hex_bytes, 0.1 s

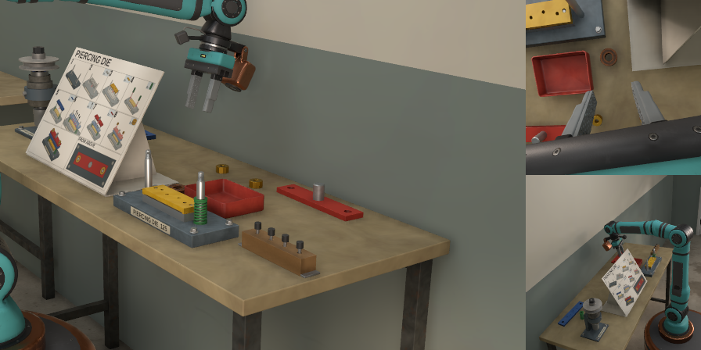R -130 399 1926, -22 95 -23, -71 1 71, 49. Base. Camera 590, 1 28 96, 100 -3 0

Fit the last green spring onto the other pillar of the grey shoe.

79992580A80F7FD7C38DF800800800
